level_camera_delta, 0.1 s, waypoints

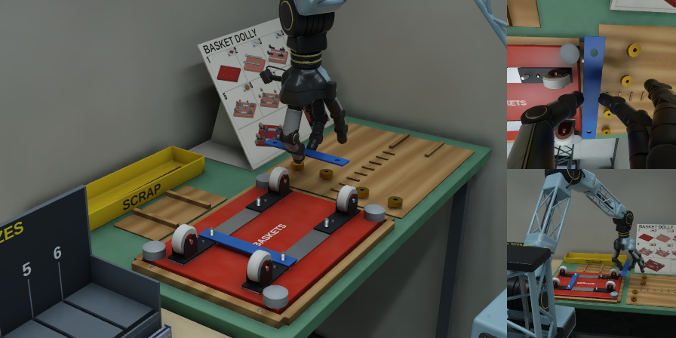R 110 587 1437, 3 100 5, 59 -6 81, 22, tips 0 -24 176, 30 95 176, 0 21 178, -30 94 176. Base. Camera 695, 0 40 91, 100 -1 0

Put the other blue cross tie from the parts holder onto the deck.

R472507382499503500486t500514496i500500500m500478491r500501500 B500500501
